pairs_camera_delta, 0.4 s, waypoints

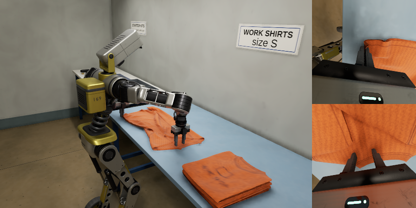R 147 243 1419, -2 94 34, 86 -15 48, 45. L -269 89 1794, -3 94 34, 86 -15 48, 3. Base. Camera 724, 2 -94 -34

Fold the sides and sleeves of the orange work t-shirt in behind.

R: position x=+0 y=+3 z=+1 rotation rx=+0.2 ry=+0.2 rz=-0.2 grip=+1 | L: position x=-12 y=-18 z=+5 rotation rx=-1.9 ry=-1.5 rz=+2.6 grip=-3 | base forward=+0 left=+0 turn_left=+0.0
